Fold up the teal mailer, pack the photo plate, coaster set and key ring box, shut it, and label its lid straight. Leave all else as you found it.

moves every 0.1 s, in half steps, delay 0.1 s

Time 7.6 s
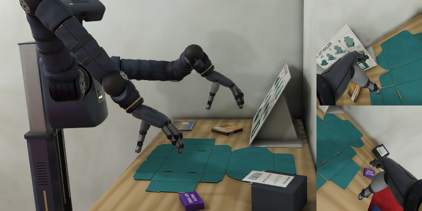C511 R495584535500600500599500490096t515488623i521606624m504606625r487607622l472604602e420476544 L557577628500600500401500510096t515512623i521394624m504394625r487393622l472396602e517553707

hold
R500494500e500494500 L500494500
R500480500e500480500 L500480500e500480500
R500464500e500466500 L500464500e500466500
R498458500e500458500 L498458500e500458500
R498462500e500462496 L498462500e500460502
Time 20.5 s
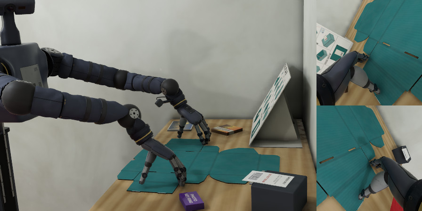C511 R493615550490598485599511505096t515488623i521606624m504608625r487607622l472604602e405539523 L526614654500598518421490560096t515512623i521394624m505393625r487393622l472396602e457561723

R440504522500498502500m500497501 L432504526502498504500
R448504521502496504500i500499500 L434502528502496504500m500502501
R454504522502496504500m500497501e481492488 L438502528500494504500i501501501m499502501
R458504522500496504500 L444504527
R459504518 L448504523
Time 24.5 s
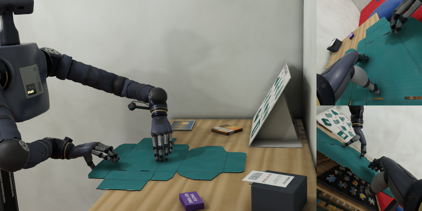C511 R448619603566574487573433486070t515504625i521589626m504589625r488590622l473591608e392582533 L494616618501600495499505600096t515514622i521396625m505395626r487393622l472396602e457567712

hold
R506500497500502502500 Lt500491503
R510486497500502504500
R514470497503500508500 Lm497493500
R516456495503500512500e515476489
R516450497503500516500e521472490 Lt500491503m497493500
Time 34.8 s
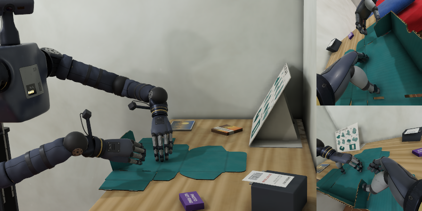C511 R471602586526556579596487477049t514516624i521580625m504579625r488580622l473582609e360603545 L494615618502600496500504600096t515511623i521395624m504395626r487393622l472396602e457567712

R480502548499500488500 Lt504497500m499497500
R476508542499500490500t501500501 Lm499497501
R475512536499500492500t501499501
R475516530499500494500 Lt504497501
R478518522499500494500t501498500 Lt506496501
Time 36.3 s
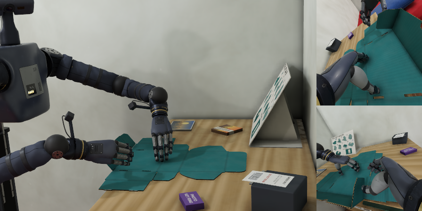C511 R462600577539553576592483464057t515510624i521582625m504582625r488582622l472584609e345604546 L494615618501600497500503600096t516510622i521395624m504394625r487393622l472396602e458567712

R535488441517508531500 L496462496502478502500m499497500
R553486445524508546500t500496500m500505500l500505500 L488460497502464500500t497502501m501502500
R561486446527508552500t500495500i500506500m500506500r500506500l499506499 L482480500502450500500t496503500m502503500
R563488448527506552500t500494500i500506500m500506500r500506500l500505498 L478494498500442502500t496504500
R562488448527506552500t500492500i500508500m500508500r500508500l500507497 L476500496500438502500
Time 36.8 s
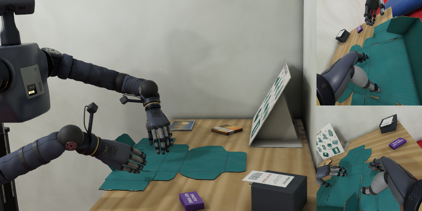C511 R474597562526549583588524458071t515504625i521590626m504590625r488591622l472592608e361598537 L491609618500600499468501595096t517510624i521395624m504393625r487393622l472396602e458564716

R556490455527508550500t500495500i500504500m500504500r500504500l500505498 L476498496502436502500
R548492474526510544500t500495500i500505500m500505500r500505500l499507497 L473498494502436500500
R539496490526510538500t500494500i500506500m500506500r500506500l499506497 L475498494502436500500
R536498497525510536500 L476498496502436502500
R536498497525510536500t500496499i500504499m500505500r500505500l500505497 L476502498500442502500
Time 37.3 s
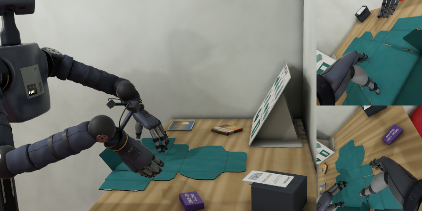C511 R487594554515534593565567465092t515493624i521601626m504600625r487600622l472598606e386587534 L484608617500600500420500560096t515512623i521395624m504393625r487393622l472396602e456569713

R536500497525510536500 L476520500502462500500e496518474
R536500497525510536500t500496499i500504499m500505500r500504500l499506497 L482532502502484500500
R536498497525510536500m500503500r500503500 L490522501
R530498499523510532500 L496508500
R516500501512506519500 L500500500500500500500
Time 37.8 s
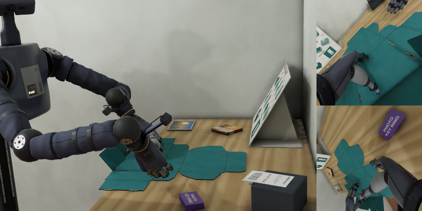C511 R497593554515515598535592481096t515488623i521606624m504606625r487607622l472603603e404577538 L480612617500600500408500540096t515512623i521395624m504393625r487393622l472396602e455573707

R504500500503502506500
hold
hold
hold
hold
R496500500
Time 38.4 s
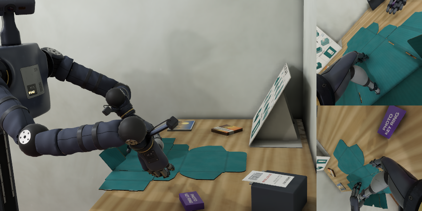C511 R498593554516512598530594483096t515488623i521606624m504606625r487607622l472604602e407573539 L480612617500600500408500540096t515512623i521395624m504393625r487393622l472396602e455573707

hold
R496500500
hold
hold
R500498500
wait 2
Le488522495
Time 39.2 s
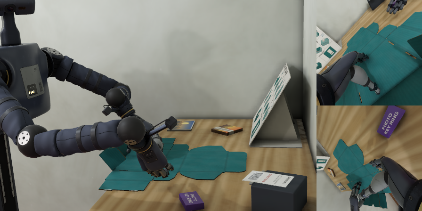C511 R498593554516512598530594483096t515488623i521606624m504606625r487607622l472604602e407574539 L480612617500600500408500540096t515512623i521395624m504393625r487393622l472396602e455573707

Le473546490
R500500500 Le464556485
Le462554481
Le460552478
Le464542479
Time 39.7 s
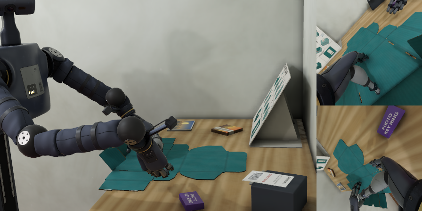C511 R498593554516513598530594483096t515488623i521606624m504606625r487607622l472604602e407574539 L480612617499600500408499540096t515512623i521395624m504393625r487393622l472396602e448584705

hold
hold
hold
L500502502
L498510500
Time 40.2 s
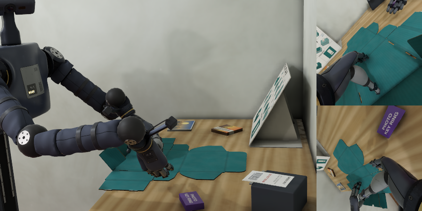C511 R498593554516513598530594483096t515488623i521606624m504606625r487607622l472604602e407574539 L480612617499600500408499540096t515512623i521395624m504393625r487393622l472396602e443590702

L496518500
L494516501499498494500
L494512503497498486500
L492502503494500478500
L490496503493500472500
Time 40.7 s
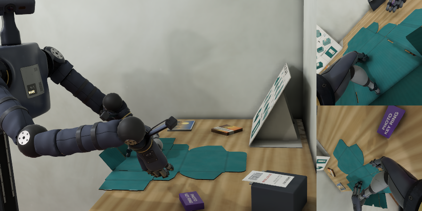C511 R498593554516512598530594483096t515488623i521606624m504606625r487607622l472604602e407574539 L479615617506600498408507539096t515512623i521395624m504393625r487393622l472396602e441592704

L490496503493500469500
L490498503493500469500
L494500501496500478500
hold
L500502500
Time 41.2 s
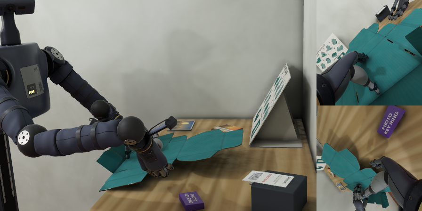C511 R497593554516513598530594483096t515488623i521606624m504606625r487607622l472604602e407574539 L478614617529595494412529538096t515512623i521395624m504393625r487393622l472396602e437595708

hold
hold
hold
hold
Lt500499499
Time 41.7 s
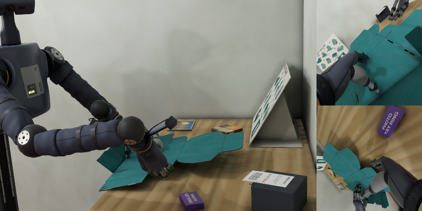C511 R498593554516513598530594483096t515488623i521606624m504606625r487607622l472604602e407574539 L478613617529595494412529538096t515512623i521395624m504393625r487393622l472396602e437595708

Lt500500499
Lt500502499
Lt500505498
hold
hold
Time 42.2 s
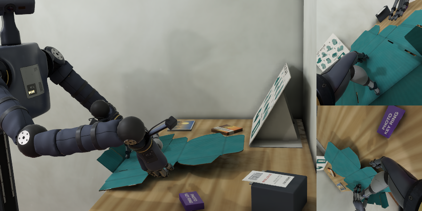C511 R498593554516513598530594483096t515488623i521606624m504606625r487607622l472604602e407574539 L478613617529595494412529538096t515514621i521395624m504393625r487393622l472396602e437595708

hold
hold
hold
hold
R500520504
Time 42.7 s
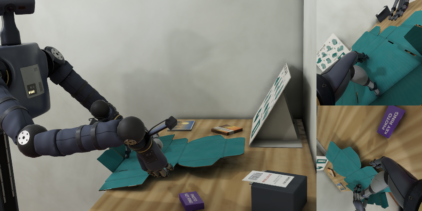C511 R498593554516513598530594483096t515488623i521606624m504606625r487607622l472604602e407574539 L478613617529595494412529538096t515515621i521395624m504393625r487393622l472396602e437595708

R501538508
R502534524500496500500
R503516538500492500500 L500506500500500502500
R504504546500488500500 L504512500501500512500
R504500546500488500500 L508518499504500522500
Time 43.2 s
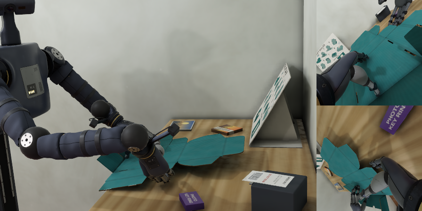C511 R498599560512512599530594485096t515488623i521606624m504606625r487607622l472604602e407576541 L478614617527596494412528538096t514515621i521395624m504393625r487393622l472396602e437595708

R503500528 L510520499506500526500
R501498512500498500500 L510526499506500526500
R502488524500498500500 L510530499506500526500
R506478544500496502500i499497501 L510534501506500526500t502499501
R513476555503498506500 L504532502503502516500m500498500
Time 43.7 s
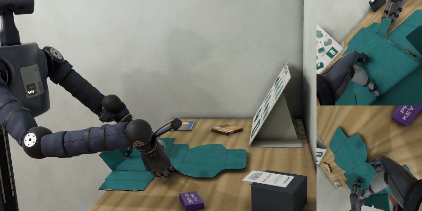C511 R498597568507513599531594486096t515488623i522608623m504606625r487607622l472604602e409577544 L480616616505600498408506539096t514519619i521395624m504395625r487393622l472396602e440592704

R519480554503502508500i499497501 L502532504503500510500
R525494552505506512500i500497501 L502532504505500510500m500498502
R527508550510510517500i500497501
R524522546512510521500i501500500 Lm500497503
R523532536512508521500i500501500
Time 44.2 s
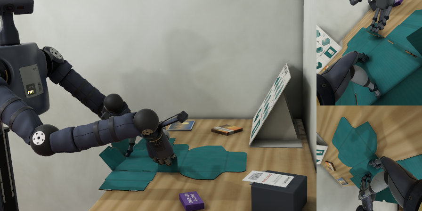C511 R502594582511509599520597489096t515488623i521604625m504606625r487607622l472604602e413577550 L480616616504600498408505539096t515518619i521395624m504395624r487393622l472396602e441592703

R522538524512506519500 Lt500499501m501496503
R520538516510506517500i500501500
R513526509505504512500
R508514501 Lm500495501
Rm500504499 Lt500498500
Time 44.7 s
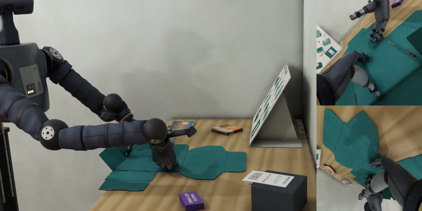C511 R506600588515503599506600496096t515488623i521606624m504603626r487607622l472604602e418575556 L480616616505600498408505539096t515518620i521395624m504395626r487393622l472396602e441592703

Rm500506499 Lm500494500
R504504496500498498500m500507498
R496484480495496488500m500508498 L504534502t500498501m501494501
R486464459488492479500m500508498
R478464440488490475500
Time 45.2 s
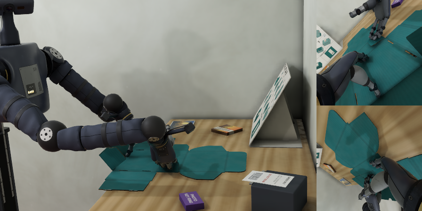C511 R504597585513505599513599493096t515488623i521606624m504608625r487607622l472604602e417576555 L480616616505600498408505539096t515517620i521395624m504395625r487393622l472396602e441592703

R476482432488488475500t500501500i500499500m500499500r500499500
R471498428485486473500m500496501 Lm501493500
R463506427481486470500t500503501i500497501m500493501r500497500l500498501 L504534502
R449504430474488460500i500498501
R436496438468488453500t500504501i500496501m500496500r500497500l500498501e402536443
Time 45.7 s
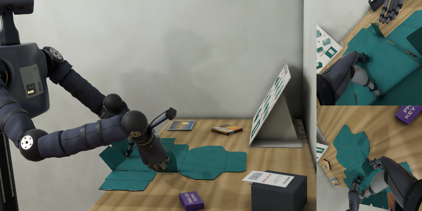C511 R494593567504519598541589481096t515490624i521604625m504605625r487604622l472603603e407579544 L480616616505600498408505539096t515517620i521395624m504395625r487393622l472396602e441592703

R428492442463488449500t500505501i500496501m500500501r500497500l500498501 Lm501492500
R427494446465488449500t500512502i500494501m500498500r500495500l500497502
R424502455467490451500t500502500i500499500m500499500l500498501
R421510467472494454500t500510502i500495501m500495500r500497500l501497502
R411524490482500461500t500498499i500500499m500497500l501498501 Lm501492500
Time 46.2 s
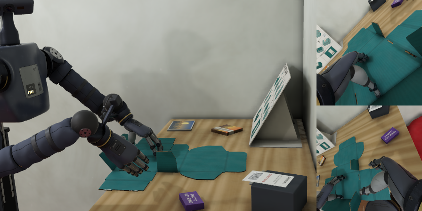C511 R472593553512547587578550462086t515499625i521598626m504602625r488598622l472599605e377588530 L479616616505600498408505539096t514517620i521395624m504395625r487393622l472396602e441592703

R405538511489504465500t500499499i500498499m500495500r500497500l500498501 Lm501491500
R402546521493506467500i500499499m500495500
R400546523493506469500t500505500i500497500m500497500r500497500l500497501e350534572
R400546521493506469500t500501500m500497500e356528594
R403548519495506468500t500506501i500496501r500498500 Lm502491500e502498502
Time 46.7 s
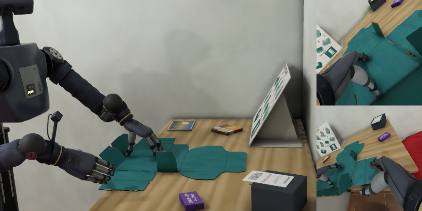C511 R445602556532550580587516454078t515501625i521594625m504595625r488595622l472595607e336597539 L479616616505600498408505539096t514517620i521395624m504394625r487393622l472396602e441592703

R427558515500506474500t501513501i500492501m500495500
R455568510504504480500t500501500i500499500m500499500
R483578508511500487500t500506500i500497500m500498500
R503580506515500491500t500492499i500504499m500501500 Lm501491500
R522566504515500493500
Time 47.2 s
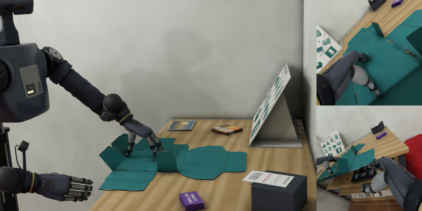C511 R430618560545540580587499451066t515509626i521589626m504591625r488593622l472594607e314600563 L479616616505600498408505539096t515517620i521395624m504393625r487393622l472396602e441592703

R534548503512500495500t500493499
R544526502508498497500
R548510502506500499500
R536504499 Lm501494501
Lm501495501
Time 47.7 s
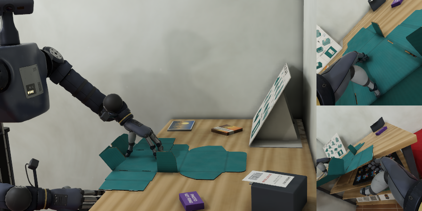C511 R439625561547530583587500451076t515501625i521592625m504592625r488593622l472594607e324607567 L479616616505600498408505539096t514517620i521395624m504391625r487393622l472396602e441592703

Lm501496501
Lm501497501
Lm501498501
Lm501499501
R506504499
R510506497 Lm501500501
R510506497 Lm500501501
hold
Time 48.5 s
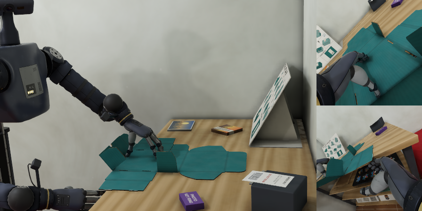C511 R440626561547531583587500451076t515501625i521592625m504592625r488593622l472594607e325607567 L480616616505600498408505539096t514518620i521395624m504390625r487393622l472396602e441592703

Lm500502502
Lm500503502
R504500500
R504484500 L502532504m500504502
R506466497
R506452499498496502500 Lm500505502
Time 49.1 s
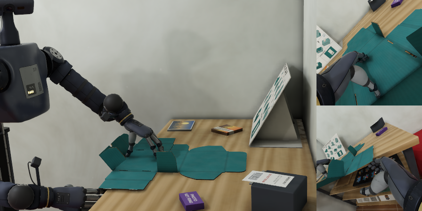C511 R440623561547531583587500451076t515501625i521592625m504592625r488593622l472594607e325607566 L480616616505600498408505539096t514518619i521395624m504391625r487393622l472396602e441592703

R506448501496492502500
R508444503492488503500 Lm500506503
R511440507490484505500
R514438519488478505500 Lm500507503
R517442531486474505500
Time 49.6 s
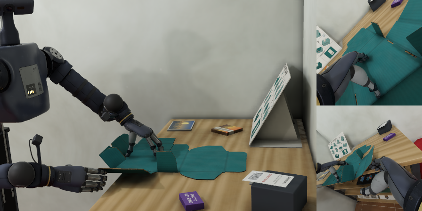C511 R441608563537537585592500460076t515501625i520592625m504592625r488593622l472594607e325603555 L480616616505600498408505539096t514518619i521395624m504391625r487393622l472396602e441592703

R518446539482476506500 Lm500508503
R520450544481480508500i501500500
R521458552477488508500 Lm501509503
R519468556474494506500e543492470
R519478554474498506500e547500482 Lm500510503
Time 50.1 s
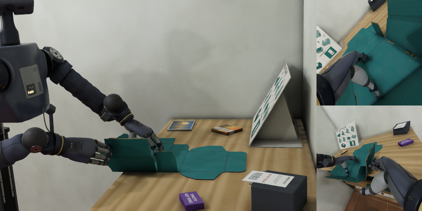C511 R444595575519555581597500477076t515501625i521593625m504592625r488593622l472594607e335597540 L480616616505600498408505539096t514519619i521395624m504391625r487393622l472396602e441592703

R521484550476500506500
R521490548478500506500
R516494539482500504500 Lm500511504
R504504496500500500500
R491516451520498496500 Lm500511504
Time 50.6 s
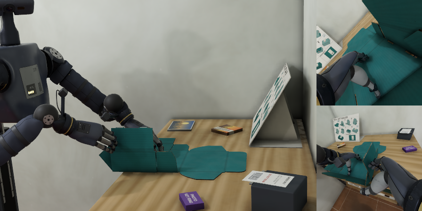C511 R447591586517570569597499477076t515501625i521592625m504592625r488593622l472594607e348598537 L480616616505600498408505539096t515519619i521395624m504392625r487393622l472396602e441592703

R483524427528498493500 Lm500512503
R481526427528500493500
R476532434522502496500i500500501e442498521 Lm500512503
R467538443514500497500 Lm500512503
R451528468502500500500i500499500 Lm500512503
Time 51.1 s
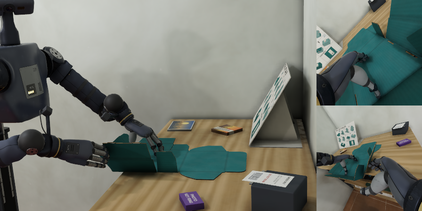C511 R440597569520553583597500477076t515501625i521593626m504592625r488593622l472594607e332595538 L480616616505600498408506539096t515519619i521395624m504392625r487393622l472396602e441592704

R445512491492500503500
R464502501490500503500
Lt500497501m500513503
hold
hold
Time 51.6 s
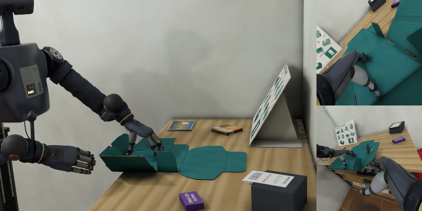C511 R431599566520556580597499477076t515501625i521592626m504592625r488593622l472594607e320592541 L480616616505600498408506539096t515519619i521395624m504392625r487393622l472396602e441592703

R523456512488500517500t500498500i500503500m500503500r500502500l500502500
R540414524473502533500t500496500i500504500m500504500r500504500l500503499 L499530506m500513502
R546420524473504535500t500496500i500505500m500504500r500504500l500503499 L500514504
R542448520483504532500t500497500 L501496506m500514502
R536460519489502529500e608464456 L498476504t499498501
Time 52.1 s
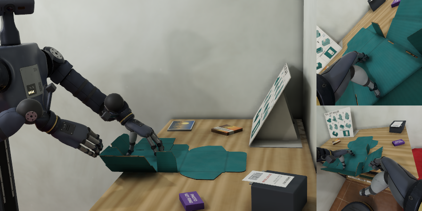C511 R438586570507571570595516474085t515497625i521597626m504596625r488597622l472597606e336581523 L480616616503600499408504539096t515517620i521395624m505394625r487393622l472396602e442591703

R536466521491500529500t500497500i500503500m500504500r500503500l500502499e623498489 L496458504t500496503m499510502
R545478530495496535500l500502499e646514515 L498444504499502506500m500495499
R556488537500492542500m500502500 L503442508497504506500m500490498
R566494544502490548500t500497500i500503500m500503500r500504500l500503499 L504444522487512513500t500496501i500503501m500493498r500504500l500502501
R575496551503490556500e658458538 L504442546470524523500
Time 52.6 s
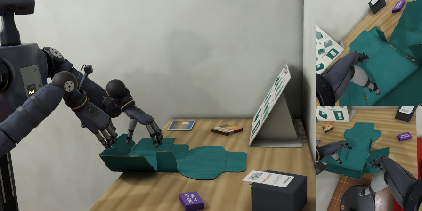C511 R449580578479572567585547476092t515493624i521600625m504600625r488600622l472600605e372578521 L480603618497600497409499542096t515512623i521395624m504398626r487393622l472396602e446588702

R574496558497490551500t500497499i500503499m500504500r500504500l500503498e642434537 L504442564456532528500i500505501r500506500l500504502
R567500556489488533500e614430536 L504442570452534528500t500491503i500508502m500502500
R555510551480484506500m500502500e579438527 L498452564456526524500t500496501i500505501m500503500l500499500
R540520544470478477500t500499500e545452514 L491472557463512515500t500496500i500503500m500505500r500503500l500499500
R530524543466476457500t500499500i500501500m500501500r500501500l499504498 L483492552470496507500i500502499m500505500r500505500l500505503
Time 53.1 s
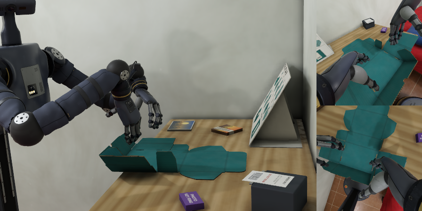C511 R466581592452569554572567479096t515490623i521604624m504605626r487605622l473600605e406563530 L479588633471589465423500564088t515505625i521403626m504400625r488400622l472398604e441586723

R526526546465474451500t500499500 L477510550476482502500i500502500m500505500
R526526548463474451500t500499500m500501500r500501500 L473522551480476500500t500494499i500504500m500505500r500505500l500503502
R528528548463474451500 L472526549480474498500t500501500i500503500m500501500l501504502
R526530548466474453500i500501500m500501500r500501500 L472524547480474496500t501488501i500509500m500505500r500505500l501505502
R524532546466474455500 L472524547482474496500t500497500i500503500
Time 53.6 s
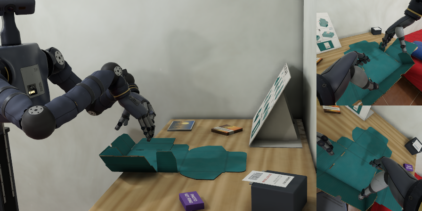C511 R475590603480597517596523485096t515488623i521605624m504606626r487606622l472604602e412560536 L473592646480579442413513548079t515501625i521408626m504406625r488407622l472406607e420592741

R517546535475480466500 L472524547482474498500t500494499i500504500m500505500r500505500l500504501
R507568515488490483500 L472524547482474498500t500504499m500501500l500503501
R500582502e484534503 L472524545482474498500t500491500i500509500m500504500r500505500l500505501
R498584498e482532502 L472524543482474498500t500497500i500503500m500505500
R498568498e484528501 L472524545482474498500i500503500m500505500r500505500l500505500
